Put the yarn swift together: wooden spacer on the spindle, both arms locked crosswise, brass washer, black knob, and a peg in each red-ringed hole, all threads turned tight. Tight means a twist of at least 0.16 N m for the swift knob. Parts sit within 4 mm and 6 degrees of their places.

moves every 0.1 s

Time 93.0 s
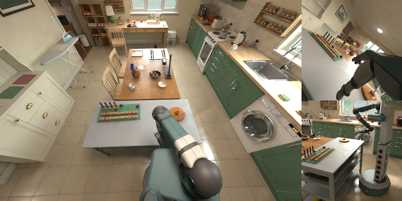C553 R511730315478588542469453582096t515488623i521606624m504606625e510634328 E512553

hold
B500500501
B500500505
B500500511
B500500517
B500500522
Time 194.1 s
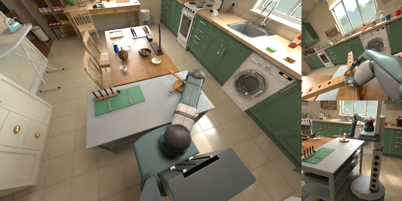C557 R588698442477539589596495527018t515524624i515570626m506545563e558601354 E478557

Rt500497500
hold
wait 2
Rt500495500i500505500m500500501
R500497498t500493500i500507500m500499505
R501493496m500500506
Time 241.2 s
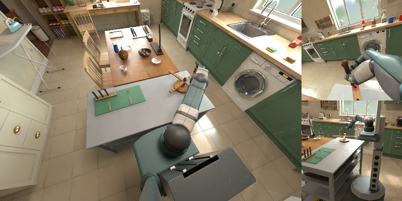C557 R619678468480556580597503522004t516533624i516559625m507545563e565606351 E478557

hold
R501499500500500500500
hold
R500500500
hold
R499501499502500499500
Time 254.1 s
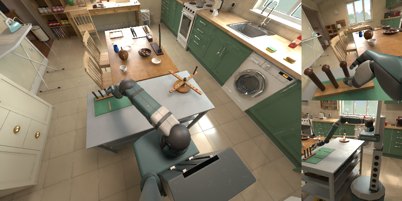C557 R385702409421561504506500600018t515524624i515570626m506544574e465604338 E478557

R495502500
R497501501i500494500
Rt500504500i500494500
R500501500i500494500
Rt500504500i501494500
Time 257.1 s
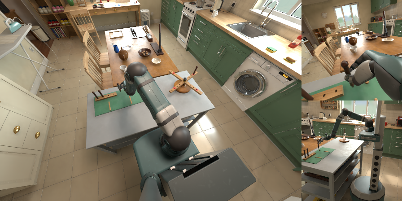C557 R422688414423561518523500597004t515531624i516557626m507544563e480580342 E478557

R557489504500509500500
R557489504500509500500
R557490503500510500500
R557490502500510501500
R557490502500510500500
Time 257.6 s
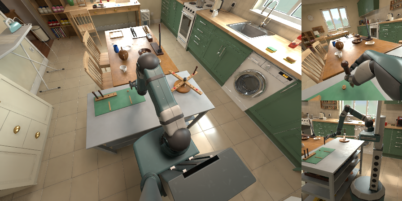C557 R452682416426560531539501592004t515531624i516557626m507544563e494570344 E478557

R557490502500510500500
R557491502500511500500
R557492501500511500500
R558491501500511500500
R558491501500511500500
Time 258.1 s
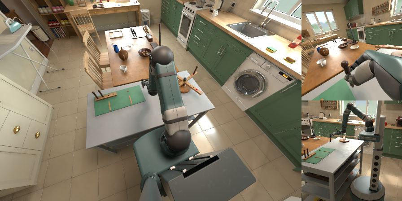C557 R482677416433560544556501583004t515531624i516557626m507544563e508563344 E478557

R558492500500512500500
R558492500500512500500
R558492500500512500500
R558492500500512500500
R558493498500512500500
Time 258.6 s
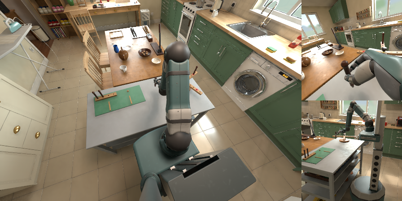C557 R512673416444559557572501569004t515531624i516557626m507544563e522559342 E478557

R558494498500512500500
R558494498500512500500
R559494498500512500500
R558495498500512500500
R558495498500512499500
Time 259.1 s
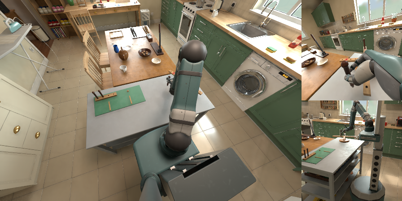C557 R542670416457559568585502552004t515531624i516557626m507544563e536556339 E478557

R558496497500511499500
R559496497500512500500
R559497497500512500500t502508498m500501499
R559498496499511500500
R559499496500511499500
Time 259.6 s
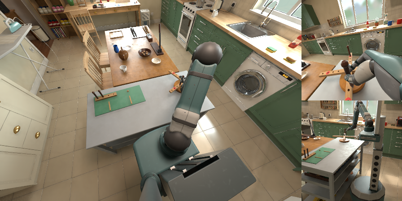C557 R572668415472560575594502534005t516531624i516557626m507545563e548556335 E478557

R556500496500510499500
R552502496500509500500
R548504496500508500500
R544505496500507500500
R540506496500507500500
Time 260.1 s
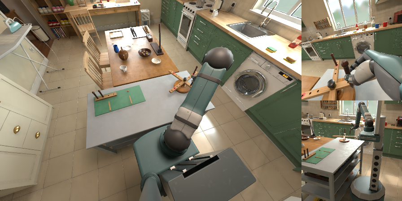C557 R598669413484560579598501519005t516531624i516557626m507545562e559560333 E478557

R535507496500506500500
R529509497500504500500
R524511498500503499500
R518512498500503500500
R513511498500502500500
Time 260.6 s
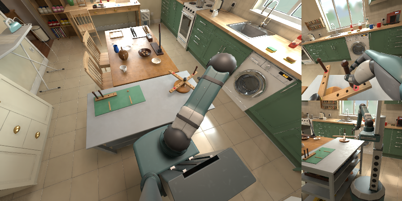C557 R612674412490560580599501511005t516531624i516557626m507545562e566566334 E478557

R507510498
R504507499
hold
R501501499
R500500500
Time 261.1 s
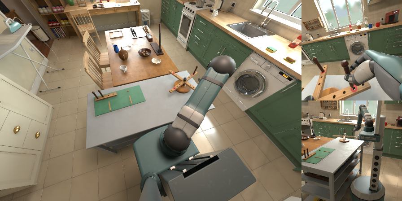C557 R614678412491560580599501510005t516531624i516557626m507545562e567569335 E478557

hold
R500500500
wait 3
R501502499
R502504498500501500500
R502504498
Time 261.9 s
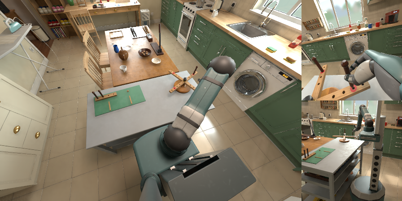C557 R615678411492560580600501510005t516531624i516557626m507545562e568570335 E478557

R501504499
R500504499
R499505500
R500504500
R500504500
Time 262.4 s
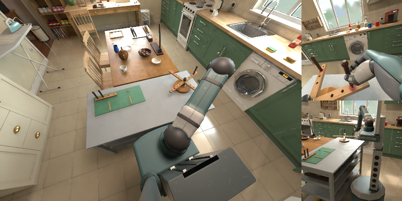C557 R615681411492560580600501509005t516531624i516557626m507545562e569571335 E478557

hold
R500501500
hold
hold
R500503500
R499506500
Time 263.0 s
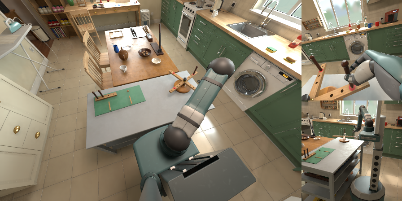C557 R615682411492560580600501509005t516531624i516557626m507545562e569572336 E478557

R499507500t500508498
R500506500t500506499i501494498
Rt500502499i500498499
R500501500t500499500i500501500
Rt500497500i499503500
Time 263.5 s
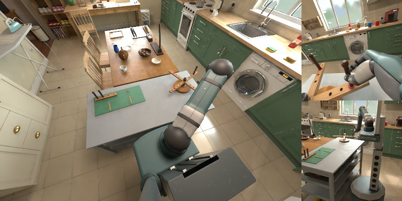C557 R615684411492560580600501509006t516531624i516558626m507545562e570574337 E478557

Rt500495500i499505500
hold
Rt500499500i499505500m500500502
Rt500502500i500503500m500497505
Rt500498500i500506500m500499505
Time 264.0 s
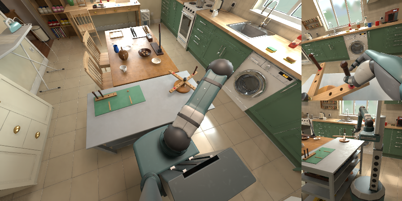C557 R615684411492560580600501509013t515526624i515564626m507545563e570574337 E478557

R500498497i500505500m500499507
R500496493500501500500m500500506
R501495489m500500505
R502494487500502500500t500499500
R502493484500502500500m499500502
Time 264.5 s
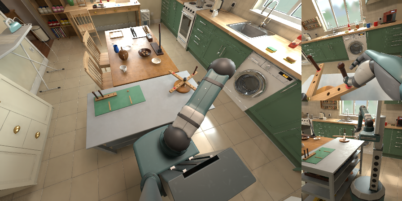C557 R615683407493560580600501508017t515524624i515570626m507543573e570572335 E478557

R502492484500502500500
R501495489
R500498496
hold
hold
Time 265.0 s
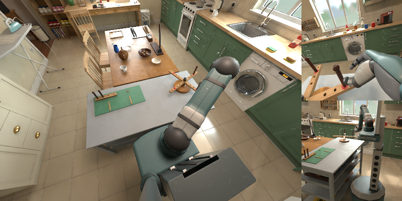C557 R616680402495560580600501506017t515524624i515570626m506543574e570569332 E478557

R487501500500498500500
R473503500500496500500
R459504500501494500500
R450504500501492500500
R445504500500491500500
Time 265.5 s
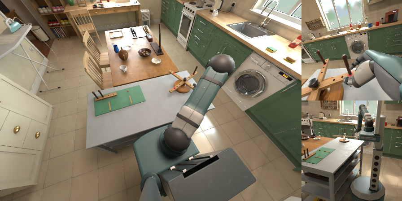C557 R603681402490559580599501512017t515524624i515570626m506543574e565568335 E478557

R442504500500490500500
R441504501500490500500
R441504502500489500500
R441504502500489500500
R441504501501488501500
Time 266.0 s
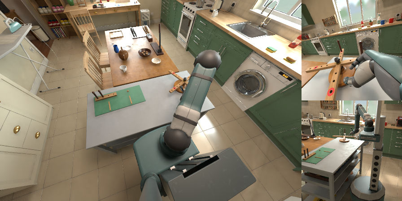C557 R571684402474560576595501532017t515524624i515570626m506543574e553567342 E478557

R440503501501488501500
R441503502500487500500
R441504502500487500500
R441504501500487501500
R441504501500487501500
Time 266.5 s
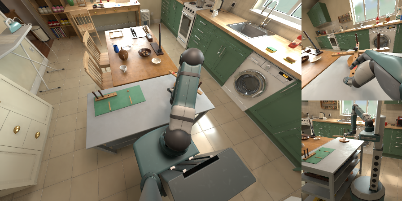C557 R540686403458559569586501552017t515524624i515570626m506543574e538569348 E478557

R440503502501486500500
R440503502501486500500
R441503501500487501500
R441503501500487501500
R441503501500487500500
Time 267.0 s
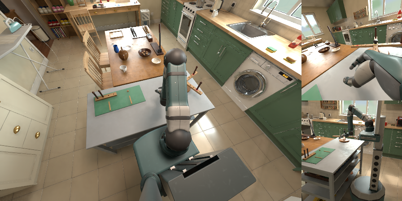C557 R509687403442559557571501571017t515524624i515570626m506543574e521571350 E478557

R441504501500487500500
R441503501501487500500
R441503501501487500500
R441503501500488501500
R441504500500488501500
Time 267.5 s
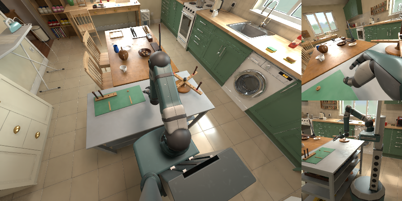C557 R482689404432558544554500584017t515524624i515570626m506543574e504573349 E478557

R441504500500488500500
R441503501500489500500
R441503501500489500500
R442504500500490500500
R442504500500490500500
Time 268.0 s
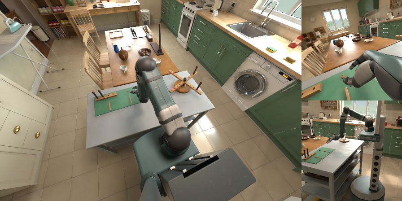C557 R448691404424558528535500594017t515524624i515570626m506543574e488577345 E478557

R442504500500491501500
R442504501500491501500
R442504501500491500500
R443504500500491500500
R445505500500492500500
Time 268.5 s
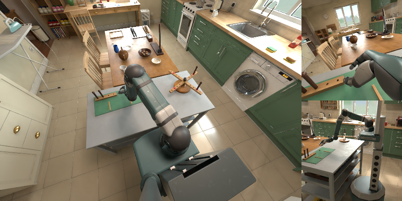C557 R418694404420558515519500598017t515524624i515570626m506543574e476584341 E478557

R448505501500493500500
R453505501500494500500
R458504501500495500500
R463504501500496500500
R466505500500496501500
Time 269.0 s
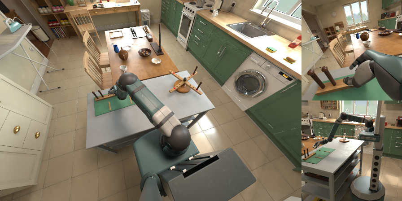C557 R393696404419558506508500600017t515524624i515570626m506543574e467594338 E478557

R471505500500497500500
R475505500500497500500
R480504501501498500500
R484504500501498500500
R489503500500499500500
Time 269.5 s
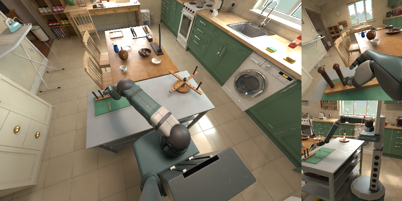C557 R380699404419558502503500600017t515524624i515570626m506543574e463602336 E478557

R493502500
R497501500
R499501500500500500500
hold
hold
hold
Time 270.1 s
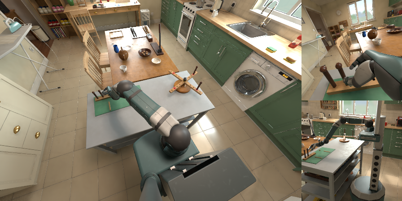C557 R378700404418558502502500600017t515524624i515570626m506543574e463604336 E478557

R495502501
R491504502500499500500
R488506501
R488506501500499500500
R489505501
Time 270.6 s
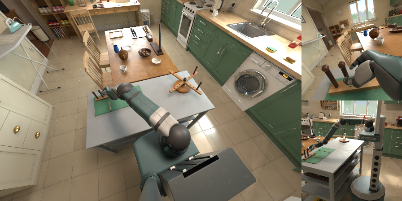C557 R374702405418558501501500600017t515524624i515570626m506543574e461609335 E478557

R492504500500499500500t500505500i500493499
R495502500
R497502500i500494500
Rt500504500i500495500
Rt500504500i501495500
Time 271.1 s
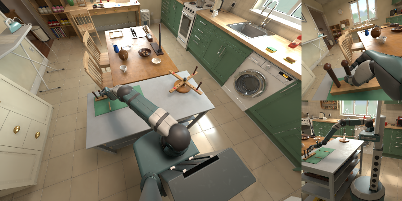C557 R371703405418558500500501600009t515529624i515563626m506543574e461612335 E478557

R500499501t500504500i501494500
Rt500504500i501495500
Rt500501499i500498499
Rt500505498i500495497m500500499
Rt501508498i501493497m501500497
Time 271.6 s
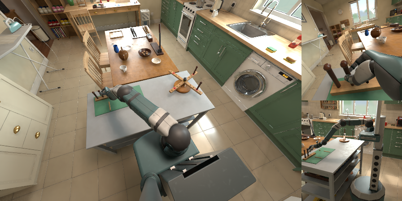C557 R371703405418558500500500600005t515531624i516558625m506543574e461612335 E478557

R500499500
R500496500m500500497
R500493500m500500497
R500488500m500500497
R501485499m500500497
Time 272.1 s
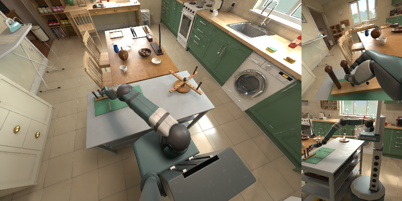C557 R371701405418558500500500600004t516532624i516558625m507544569e461610335 E478557

R500486500
R500491500m500500497
R500495500
Rm500500497
hold
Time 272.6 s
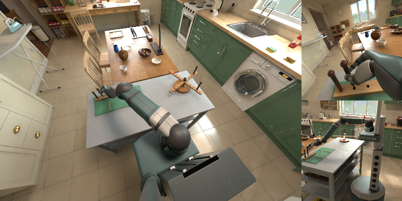C557 R371696405418558500500500600004t516532624i516558625m507544566e461605334 E478557

hold
R511498504500501500500m500501498
R523495508500503500500
R535491512500505501500
R543490514500506500500
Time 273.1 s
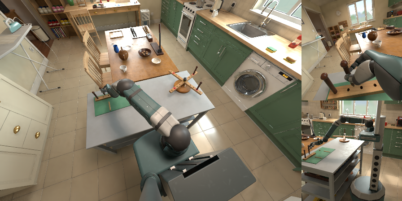C557 R379694408418557503504500600004t516532624i516558625m507545563e464600336 E478557

R547490516500507500500
R549490518500507500500
R550489518500508500500
R551489518500508500500
R551490517500508500500
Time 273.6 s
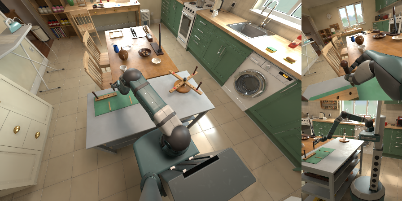C557 R405689417419557514518500598004t516532624i516558625m507545563e474588342 E478557

R550490518500508500500
R550490518500508500500
R550490518500508499500
R551490518500509500500
R551491518500509500500
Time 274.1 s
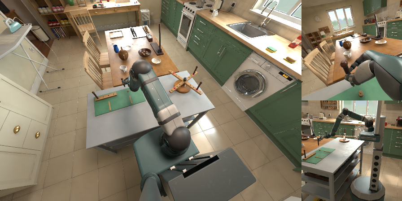C557 R432684426422557526532500595004t516532624i516558625m507545563e486580346 E478557

R551491518500509500500
R551491518500509500500
R551491518499509500500
R551491518499509500500
R551491518500509501500
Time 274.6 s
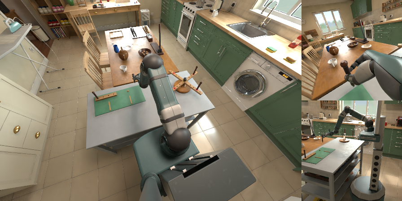C557 R458679436428558538547501588004t516532624i516558625m507545563e499574348 E478557

R551492518500510501500
R551492518500509500500
R552493518500509500500
R552493518499509500500
R552493518499509501500
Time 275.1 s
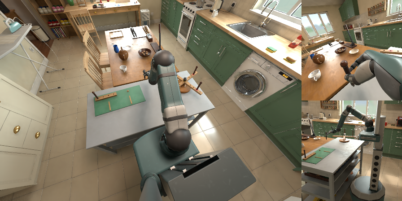C557 R485675445435557550562502579004t516532624i516558625m507545563e511572350 E478557

R552493518500509501500
R552493518500509500500
R552494518500509500500
R552494518500509500500
R552496518500509500500
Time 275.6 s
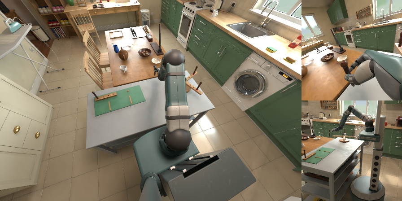C557 R511671455443557559573503568004t516532624i516558625m507545563e522572351 E478557

R552496518500509500500
R552497518500508500500
R551498517500508500500
R548499516500507500500
R545501515500507500500
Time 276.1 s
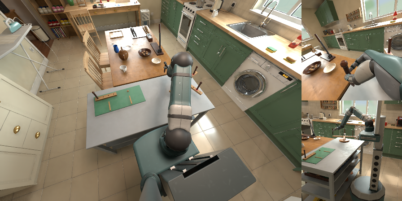C557 R537670464452557567582503557004t516532624i516558625m507545563e533577353 E478557

R541501514501506500500
R538503512500505500500
R534504511500505500500
R530506509500504500500
R525508508500503500500
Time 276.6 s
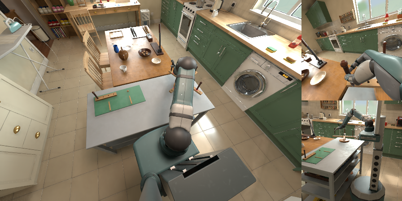C557 R556672471458557571587504549004t516532624i516558625m507545563e540584355 E478557

R521509506501503500500
R515511504
R511510503500501500500
R507508502
R504506500
